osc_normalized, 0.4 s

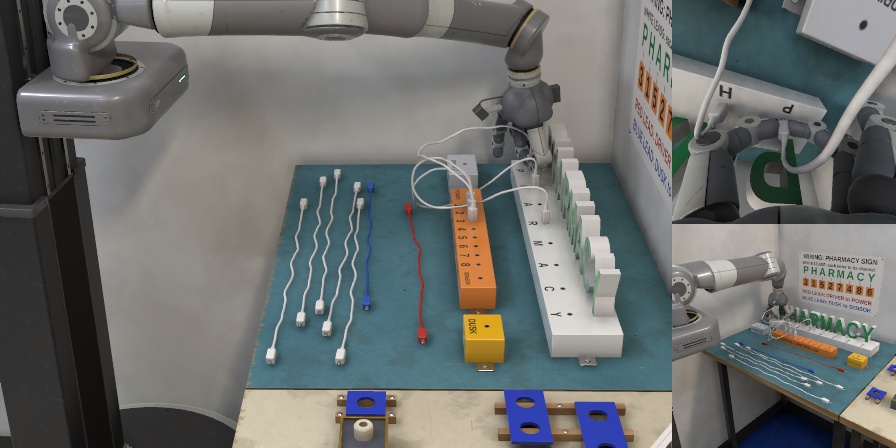R 756 333 851, 10 11 -99, -40 91 6, 6, tips 0 -17 157, 30 94 176, 0 13 159, -30 94 176. Base. Camera 768 -1593 1660, -18 88 -44, 98 18 -3

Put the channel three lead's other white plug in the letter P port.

[0.002, -0.001, -0.079, 0.000, 0.000, 0.000, 1.00, 0.000, 0.000, 0.000, 0.000, 0.000, 0.000, 0.000, 0.000, 0.000, 0.000, 0.000, 0.000, 0.000, 0.000, 0.000]
